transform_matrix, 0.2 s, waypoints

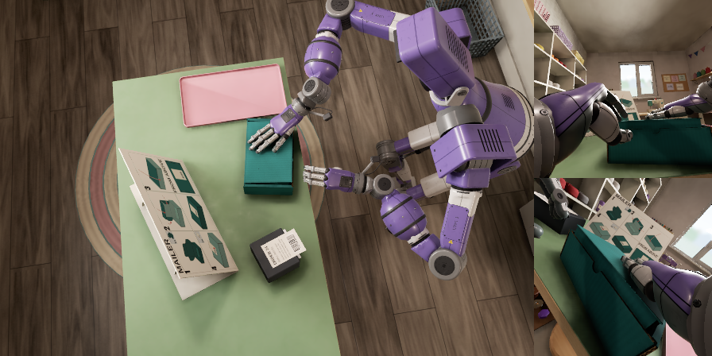R 592 -42 834, 28 16 -95, 86 40 32, 30, tips 55 104 75, 27 143 97, 4 153 102, -17 145 97. L 508 96 898, 72 -52 -46, -63 -21 -75, 25, tips 15 -26 125, 21 -67 125, 4 -67 125, -13 -67 122. Base. Camera 706 690 2435, -4 -36 -93, -99 15 -2
right matrix: -0.434 0.856 0.281 0.592 0.901 0.403 0.162 -0.042 0.025 0.324 -0.946 0.834; gripper: 0.030; thumb: 0.055 0.104 0.075; index: 0.027 0.143 0.097; middle: 0.004 0.153 0.102; ring: -0.017 0.145 0.097
left matrix: -0.294 -0.630 0.719 0.508 -0.829 -0.207 -0.520 0.096 0.476 -0.749 -0.461 0.898; gripper: 0.025; thumb: 0.015 -0.026 0.125; index: 0.021 -0.067 0.125; middle: 0.004 -0.067 0.125; ring: -0.013 -0.067 0.122
base: 0.000 0.000 0.000

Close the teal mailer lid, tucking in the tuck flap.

right matrix: -0.434 0.813 0.388 0.597 0.901 0.399 0.171 -0.042 -0.016 0.424 -0.906 0.816; gripper: 0.026; thumb: 0.057 0.103 0.074; index: 0.027 0.139 0.102; middle: 0.004 0.149 0.107
left matrix: -0.096 -0.546 0.833 0.513 -0.945 -0.214 -0.249 0.158 0.314 -0.810 -0.495 0.887; thumb: 0.014 -0.026 0.125; ring: -0.013 -0.068 0.122
